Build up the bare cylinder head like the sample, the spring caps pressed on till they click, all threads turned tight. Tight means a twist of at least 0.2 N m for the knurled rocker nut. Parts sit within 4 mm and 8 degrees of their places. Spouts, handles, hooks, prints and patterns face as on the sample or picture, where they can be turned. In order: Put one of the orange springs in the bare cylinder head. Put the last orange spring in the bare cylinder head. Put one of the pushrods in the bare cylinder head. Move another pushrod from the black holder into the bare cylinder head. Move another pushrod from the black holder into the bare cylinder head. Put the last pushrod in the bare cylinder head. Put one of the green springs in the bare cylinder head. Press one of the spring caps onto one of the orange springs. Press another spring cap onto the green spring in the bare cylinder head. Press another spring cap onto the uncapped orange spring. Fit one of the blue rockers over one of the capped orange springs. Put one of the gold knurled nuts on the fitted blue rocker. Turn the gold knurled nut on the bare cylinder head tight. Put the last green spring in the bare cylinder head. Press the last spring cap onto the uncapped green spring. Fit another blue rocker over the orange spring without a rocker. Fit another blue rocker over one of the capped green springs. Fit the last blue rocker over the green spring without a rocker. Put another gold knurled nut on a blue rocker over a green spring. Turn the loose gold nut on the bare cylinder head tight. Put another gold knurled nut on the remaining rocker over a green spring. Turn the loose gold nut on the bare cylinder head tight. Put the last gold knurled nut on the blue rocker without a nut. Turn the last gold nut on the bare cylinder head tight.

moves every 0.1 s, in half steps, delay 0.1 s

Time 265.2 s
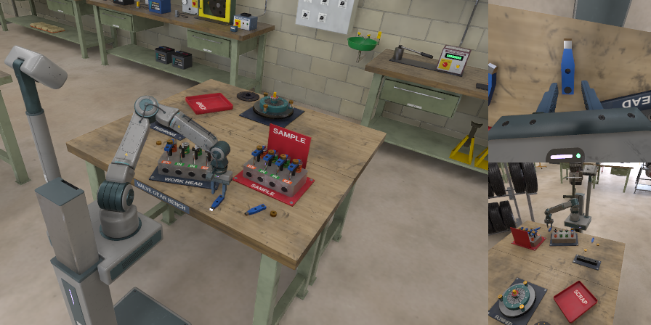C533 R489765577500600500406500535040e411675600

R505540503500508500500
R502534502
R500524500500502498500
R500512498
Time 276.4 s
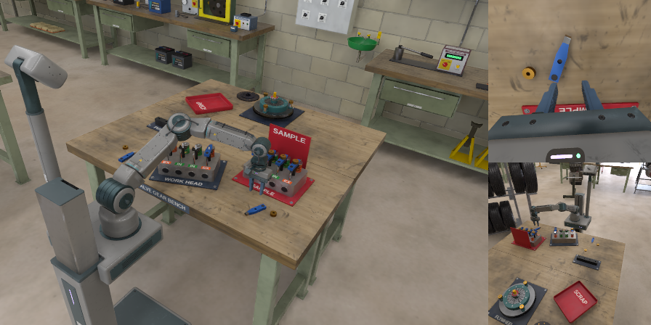C533 R532755571500600500416500555041e446688591

R525544479500542498500
R512536490500522500500
R503520495500508500500
hold
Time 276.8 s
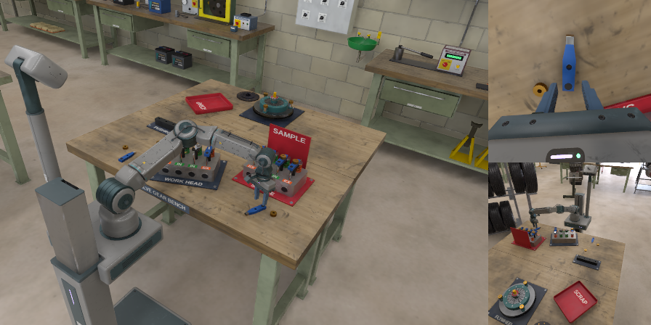C533 R537764567500600500434500575041e452695589

hold
hold
hold
R500512500500508500500
R500526498500516500500
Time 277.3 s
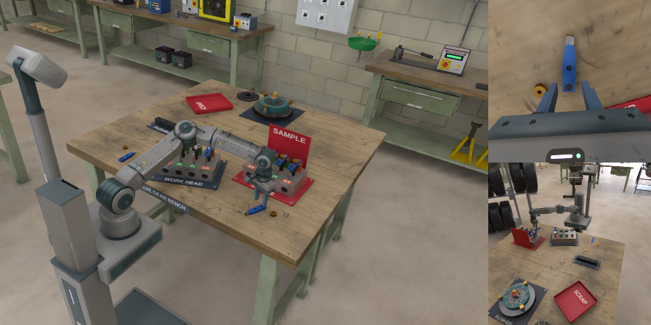C533 R537765567500600500435500576041e453696589

R500538498500516500500
R500542498500512500500e504528509
R500534498500508500500
R500522500
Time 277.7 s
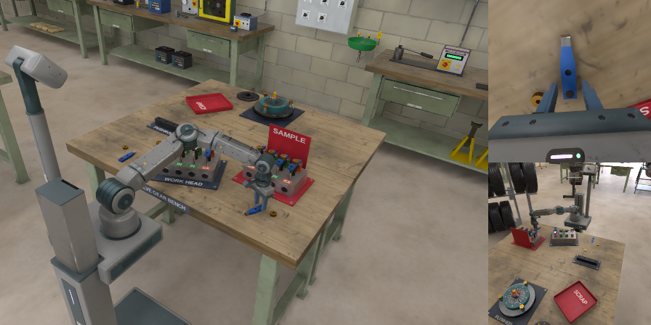C533 R537772566500600500443500582041e453699590

R500510500
hold
R500502500
hold
R500502500500500500473
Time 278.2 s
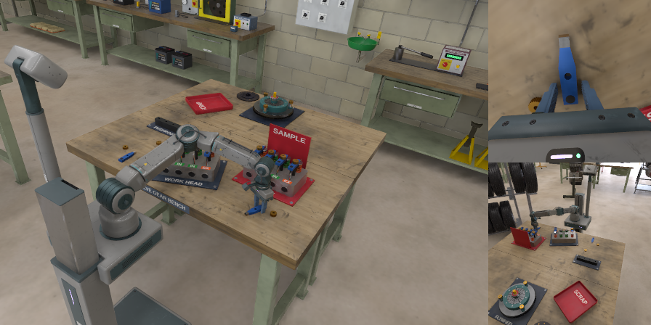C533 R537775566500600500444500583041e454701591

hold
hold
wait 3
R500498500
R500482500500498500500
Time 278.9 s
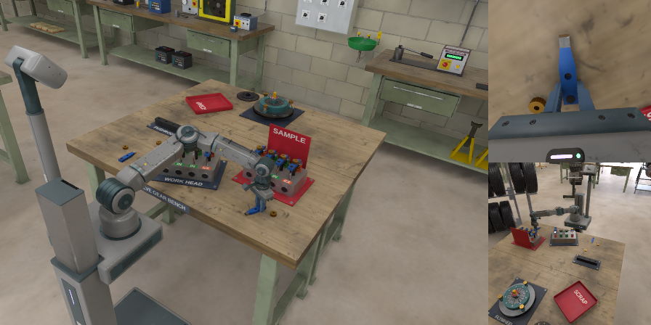C533 R537775566500600500444500583024e454701591

R496462503500494500500
R484442513500478500500
R470430524500458500500
R459432532500444500500e453450511
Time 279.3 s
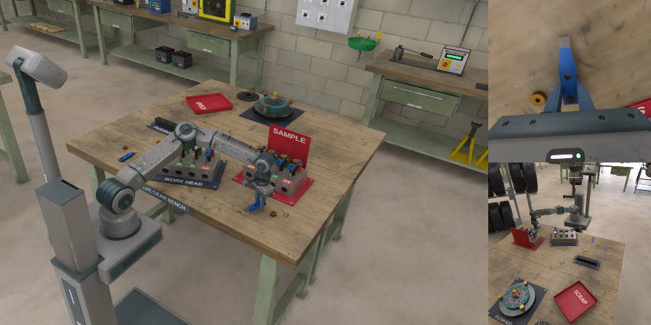C533 R535765568501600500434500575024e449693591

R454442535498436502500e450456514
R452452538498432502500e449454510
R452458538500432502500e448452506
R452462536500432502500e448456504
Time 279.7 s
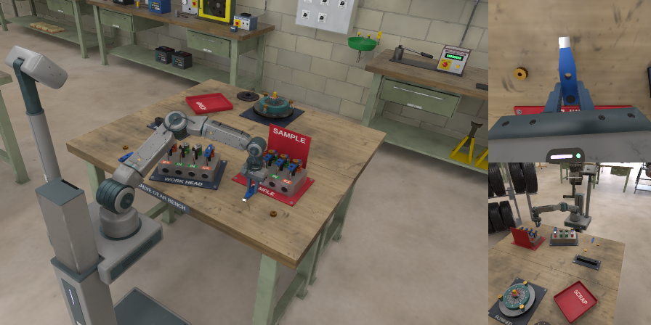C533 R526754575500600500409500541024e440685593

R452466538500432500500
R452468538500432500500
R452468538500432502500
R452470538500432502500
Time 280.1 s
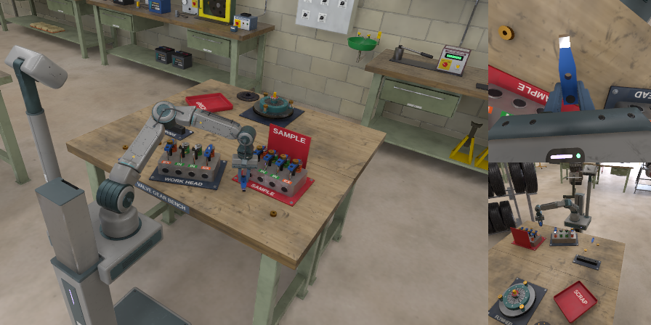C533 R515747583501600500400501491024e428675593

R452474536500432502500e451464491
R452474536500432500500e453468488
R452474538500432500500e456466484
R452474538500432502500
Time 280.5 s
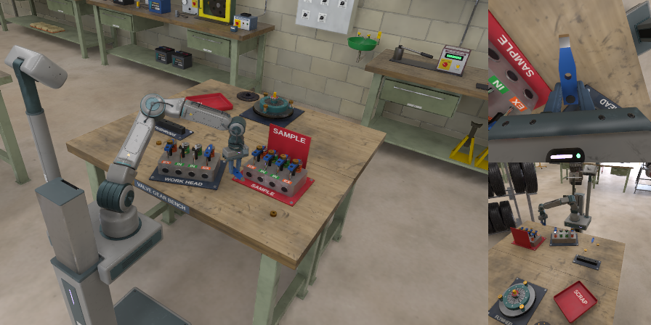C533 R504741591500600500418500442024e418667590

R452476538500432502500
R452478538500432500500
R452478538500432500500
R452480538500434502500e469474477
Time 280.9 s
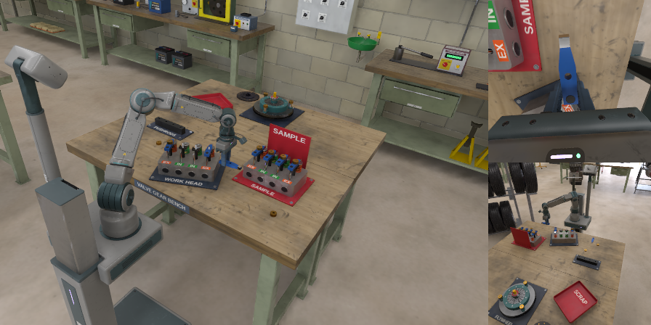C533 R494735600500600500458500409024e409659585

R454482537500434502500e471478477
R454482537500432500500e472478473
R452480538500432500500e476478472
R452482538500432502500e479478473
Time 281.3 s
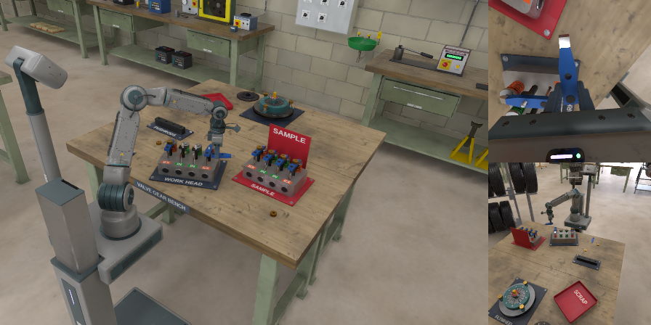C533 R483731608500600500508500400024e402653579

R452484538500432502500e483482475
R452486538500432500500e483484475
R452486538500432500500e485486476
R452488538500432502500e488488482
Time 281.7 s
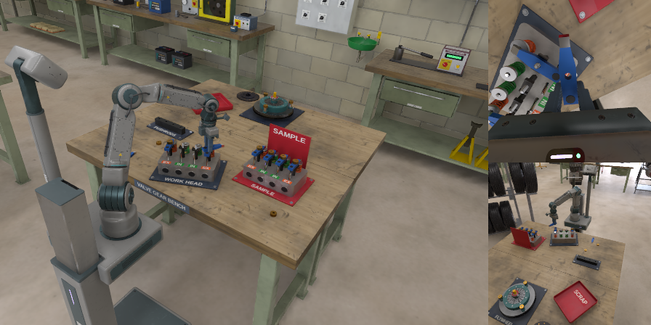C533 R473728616500600500557500418024e398649573

R454490537500434502500
R454492535500434500500
R454496535500434500500
R463506529500448500500
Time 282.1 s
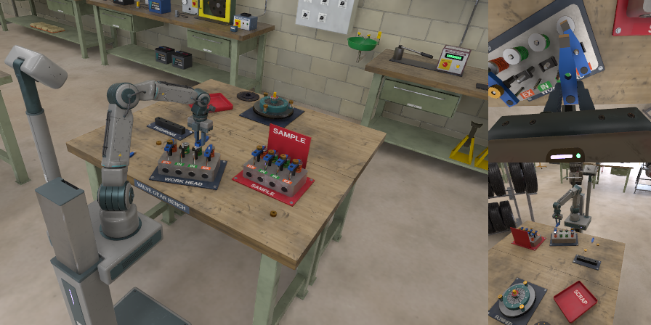C533 R462725624500600500590500457024e396647570

R477514521500466502500
R489522508502482502500
R496524501
R498516500
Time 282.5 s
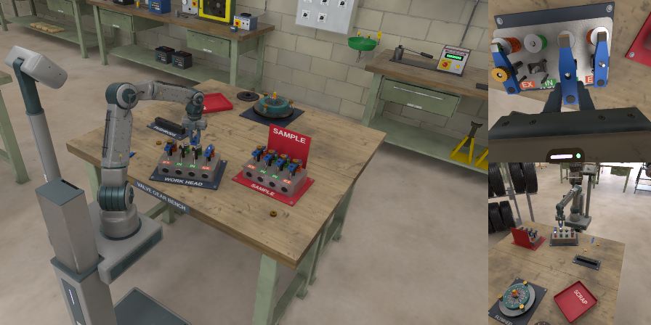C533 R456729629500600500599500485024e396647569

R500504500
hold
hold
R500506500
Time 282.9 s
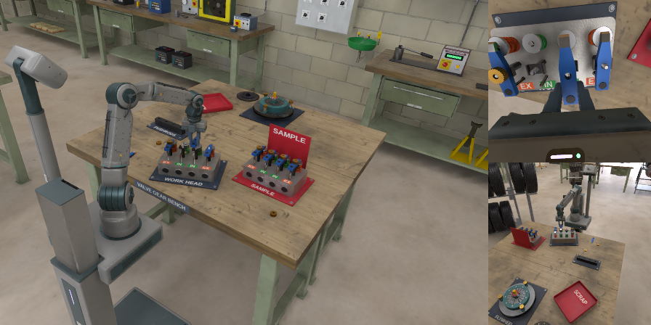C533 R456730629500600500599500484024e396647570

R500514500
R500514500
R500512498
R500514498
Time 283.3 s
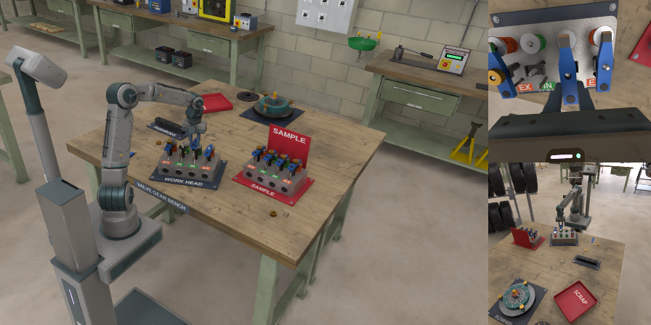C533 R456732629500600500599500484024e396647570

R500514500
R502508500
hold
hold
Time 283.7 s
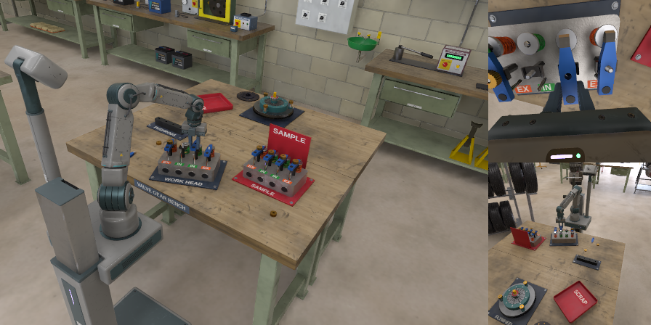C533 R456735629500600500599500484024e396647571

hold
R500512500
R500524500e495508515
R500524500e495508515
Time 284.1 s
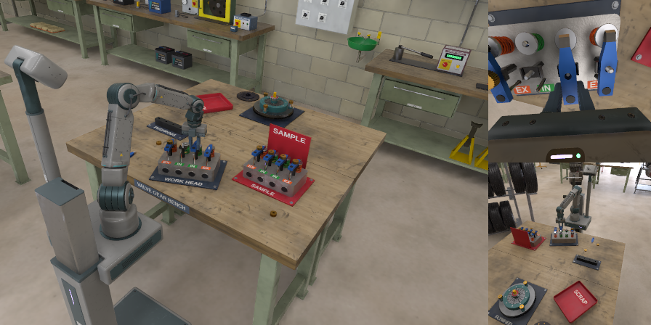C533 R456737628500600500599500484024e396648571

R498514500e500504508
R500510500e501502504
R500508500e500502502
hold
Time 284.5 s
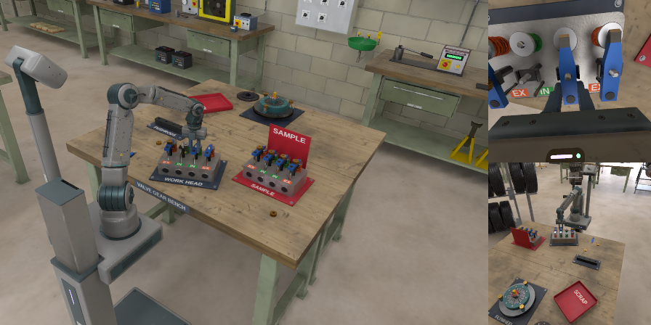C533 R456740628500600500599500484024e396649574

R498502500498500500500
hold
hold
R500500500500500500500
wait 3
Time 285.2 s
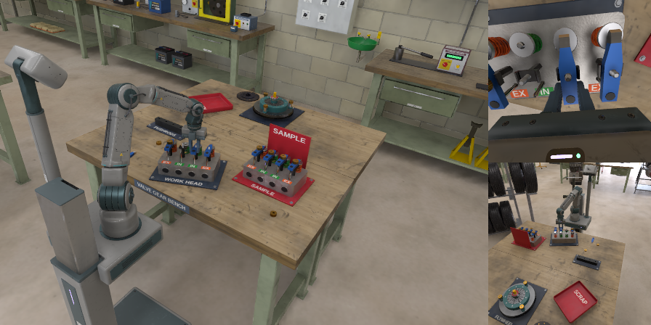C533 R456740629500600500599500484024e396649574

R500500500500500500511
hold
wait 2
R500498500
R500486500
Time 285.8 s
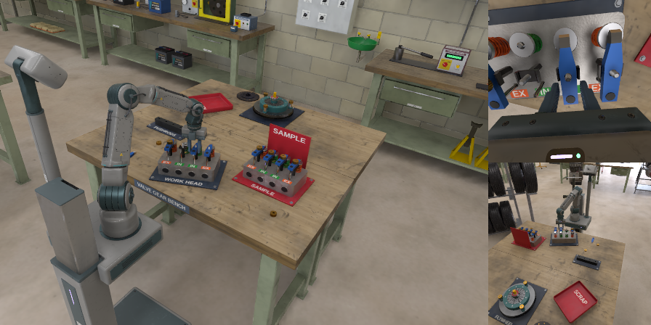C533 R456740629500600500599500484035e396649574

R500470498
R500458498
R496452501
R479458506498502500500
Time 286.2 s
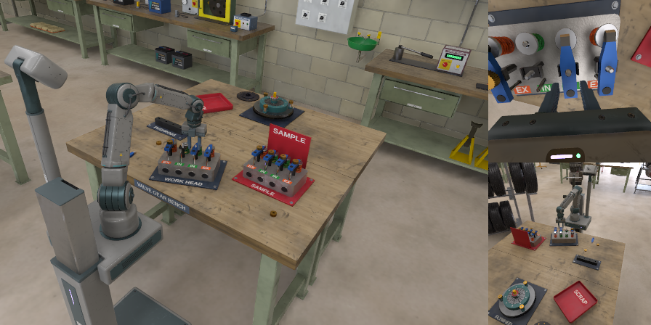C533 R456735628500600500599500484035e395648571

R458468512498504500506
R431482521500508500500
R409490525500512500500
R399500527500512500500e458492483
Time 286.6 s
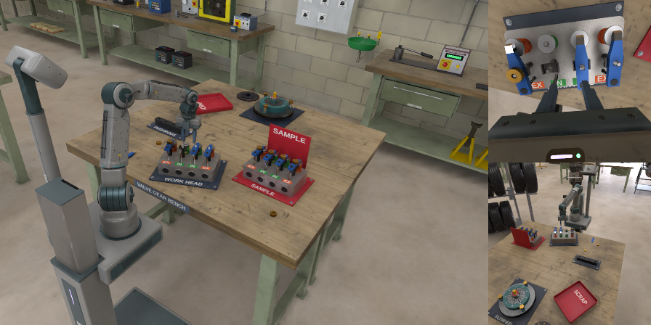C533 R447727631500600500598500481041e392645567

R398506529500512500500
R398514529500512500500
R399518527500512500500
R399520527500512500500
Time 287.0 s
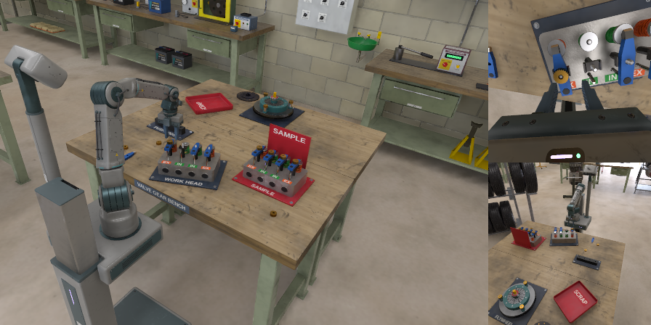C533 R424729637500600500596500472041e383644564

R400522529500512500500
R402526529500512500500e457514510
R401530527500512500500e454516513
R403534526500510500500e456518516
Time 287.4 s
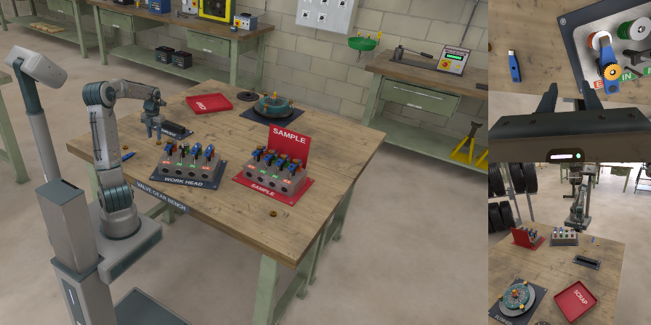C533 R402733643500600500593500463041e375646565

R406536528502510502500e457520518
R408542528502512502500
R409548525500512500500
R413556525500510500500
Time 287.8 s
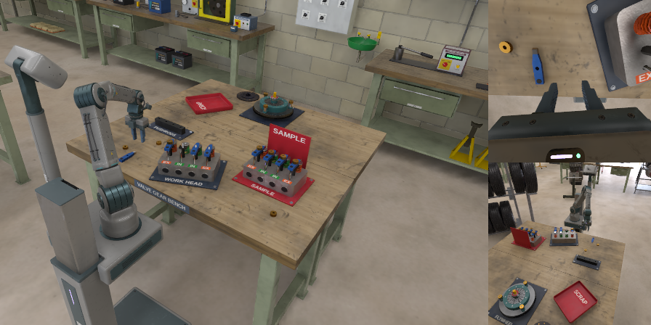C533 R381742649500600500589500455041e365650569

R419562523500508500500
R436566516500508500500
R452568513
R473556507502502502500
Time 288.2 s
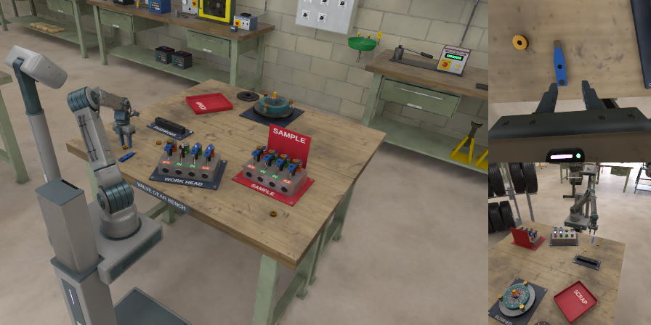C533 R363755654501600499586499449041e355658575

R488538502
R498520500
R500506500500500500500
hold
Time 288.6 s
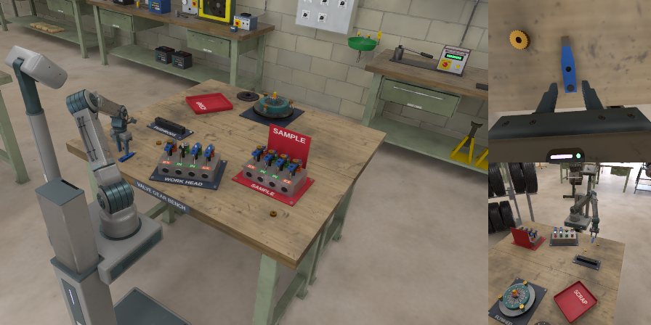C533 R360765655500600500585500448041e353662579

hold
hold
hold
R500512498e493508503
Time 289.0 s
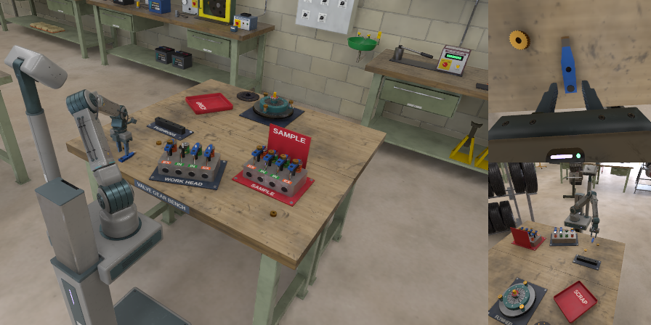C533 R360764655500600500585500448041e353662579

R500526498500498500500e491512508
R500538498500496500500e492514514
R502542498500496500500
R502534498
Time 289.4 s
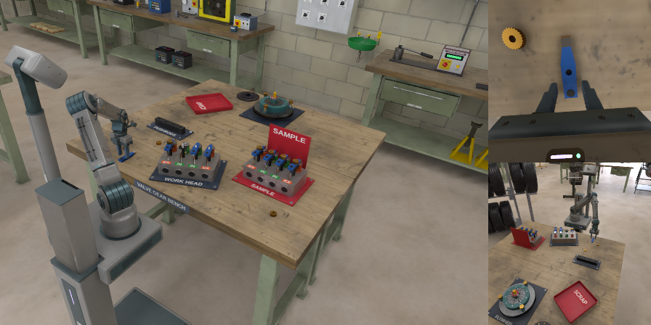C533 R359771655500600500586500449041e351664580

R502522498
R500510500
hold
hold
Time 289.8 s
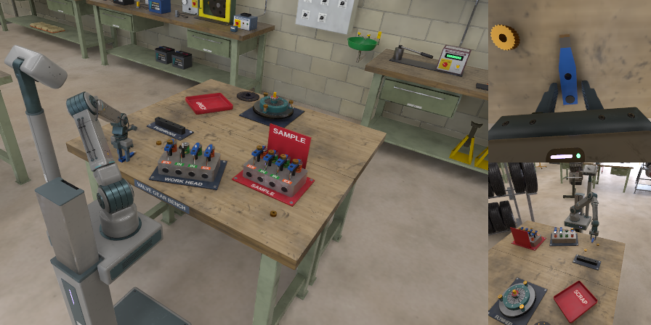C533 R360774654500600500586500450041e351666582

R500502500498500500473
hold
hold
hold
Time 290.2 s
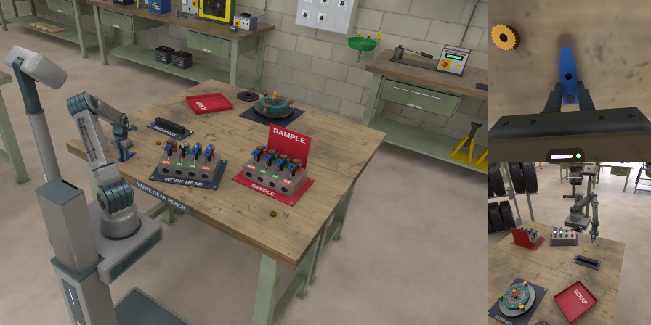C533 R359774655500600500586500450024e351666583

R502492500
R502472500
R511446496500498500500
R529424491500496500500
R552416484500494500500
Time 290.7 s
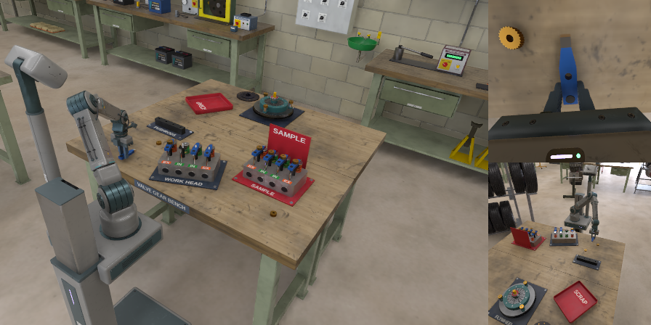C533 R360769654500600500587500450024e352663580

R569420479500492500500
R579428477500490500500e542460466
R587434475500488500500e543466468
R591440473500488500500
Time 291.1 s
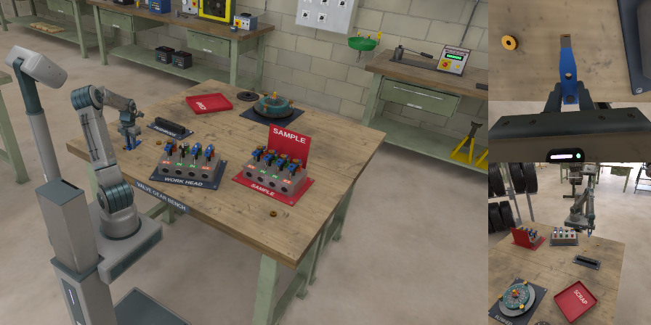C533 R377749650500600500590500456024e364652571

R592446470500488500500
R596450472500486498500
R596452472498486498500
R596456472498488500500
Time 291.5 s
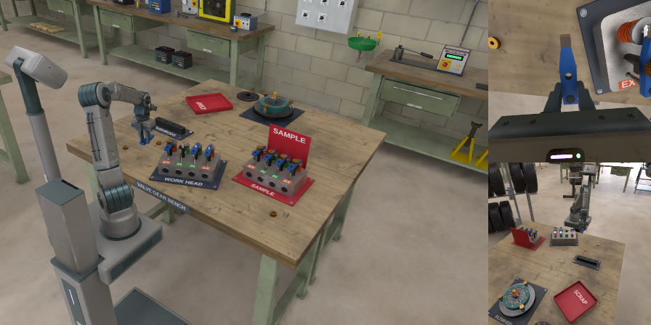C533 R398738643500600500594500466024e375646565

R598460471500488500500
R602464471500486500500e533490490
R602466469500486500500
R596472472500488500500
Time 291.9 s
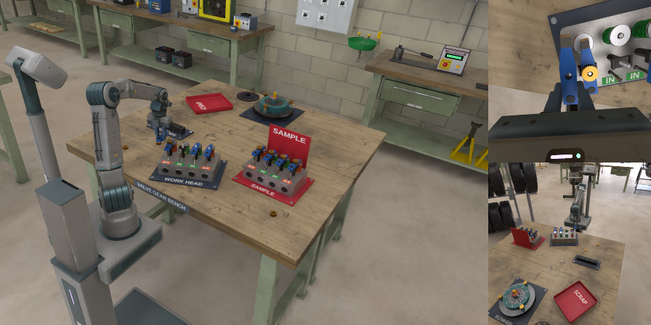C533 R417730638500600500597500474024e382644562

R591480473500488500500
R573492478500490500500
R548504487500494498500
R525514493500496498500
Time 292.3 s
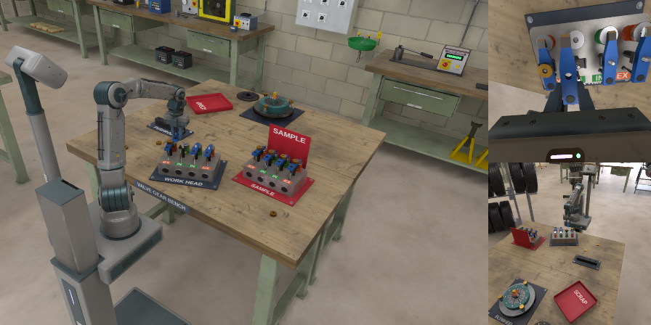C533 R436726632499600500599501483024e388643562

R509524496
R502522500
R500510500
hold
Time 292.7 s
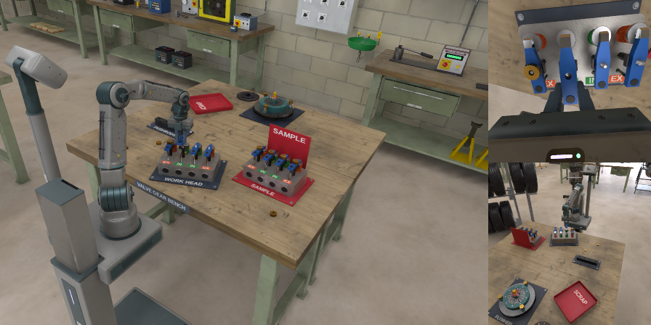C533 R440730631500600500599500485024e389644565

hold
R500506500
R500512500
R498514500
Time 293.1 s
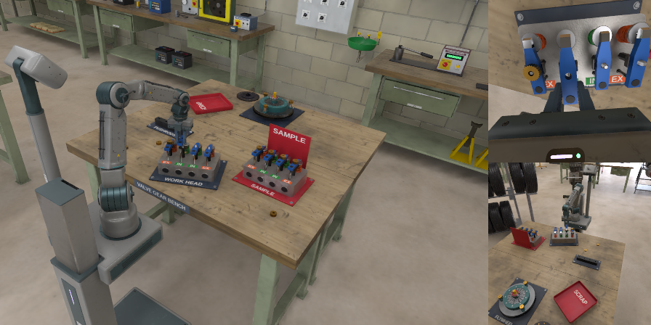C533 R440731631500600500599500485024e389644565

R498512500
R500512500
R500514500
R500510500
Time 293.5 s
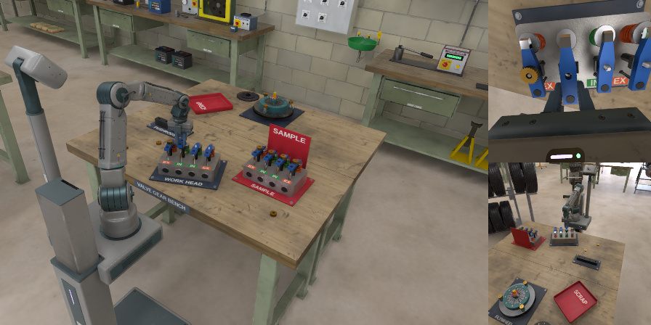C533 R439734631500600500599500485024e389645566

hold
hold
R500512500
R500524500e494508513
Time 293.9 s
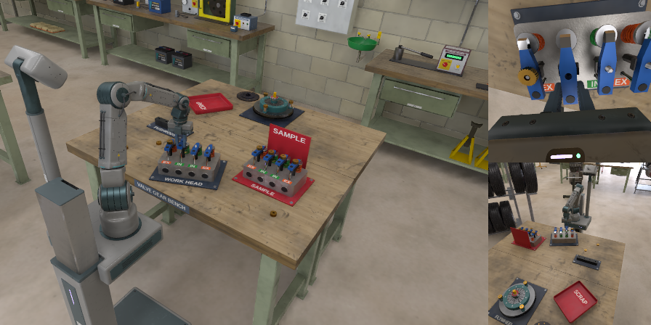C533 R439735631500600500599500485024e389645566

R500522500
R500514500
R502510498
R500508498
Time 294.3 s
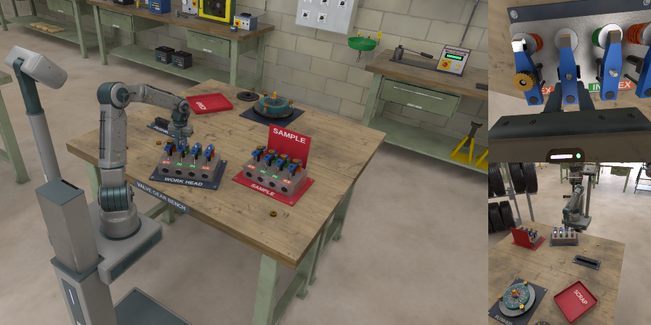C533 R440740631500600500599500485024e389646569

hold
hold
R500502500
hold
R500502500500500500511
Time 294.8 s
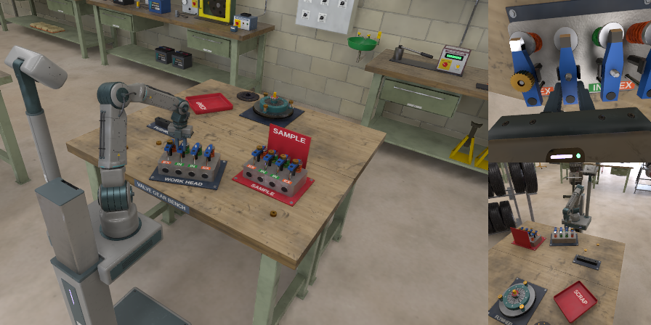C533 R439740631500600500599500485024e389646569

hold
hold
hold
R502496500
R502482500
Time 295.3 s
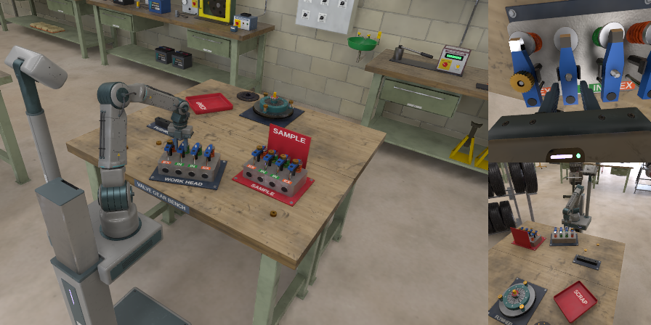C533 R439741631500600500599500485035e389646569

R500466500
R498456500
R496456503
R482466512
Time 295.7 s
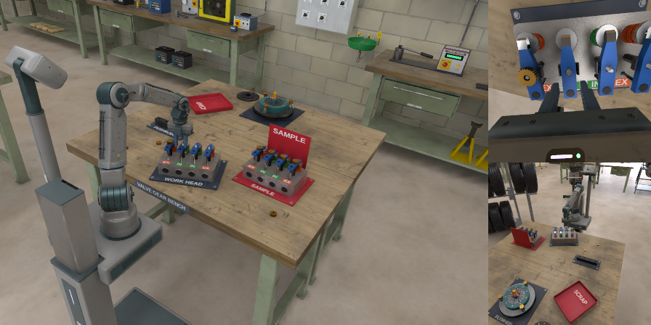C533 R439734631500600500599500485035e389645566

R462478523498500500507
R438492538
R421502547500500500500
R412510553e463512521
